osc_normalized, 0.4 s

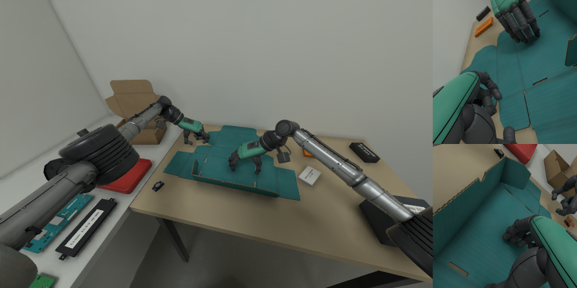R 552 -45 17, 2 1 -100, 8 100 1, 74, tips 16 1 124, 21 89 125, 4 91 125, -12 90 122, -28 92 108. L 669 165 35, 1 -11 -99, -7 99 -11, 28, tips 16 -17 107, 16 -77 108, 6 -44 74, -10 -41 66, -22 -39 60. Base. Head 7 29. Camera 170 10 451, 77 11 -63, 12 -99 -2

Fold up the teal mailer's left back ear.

[0.000, 0.000, 0.000, 0.000, 0.000, 0.000, -0.47, -0.003, 0.019, -0.001, 0.000, 0.000, 0.000, 0.000, -0.017, 0.002, 0.000, 0.000, 0.000, 0.000, 0.000, 0.000, 0.000, 0.010, -0.006, 0.001, -0.001, 0.003, 0.41, 0.000, 0.000, 0.000, 0.000, 0.000, 0.000, 0.000, 0.000, 0.000, 0.000, 0.000, 0.000, 0.000, 0.000, 0.000, 0.000, 0.000, 0.000, 0.000, 0.000]
